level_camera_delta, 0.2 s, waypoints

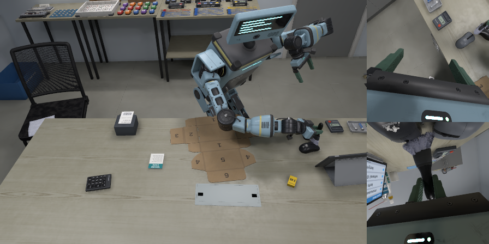R 647 1055 1082, 88 40 25, -27 -1 96, 24. L 642 891 1373, 48 86 -15, -68 26 -69, 110. Base. Camera 1169, -4 66 75, 100 6 0

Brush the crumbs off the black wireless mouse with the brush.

R512506504500500500477 L500500500500500500500 B500500500
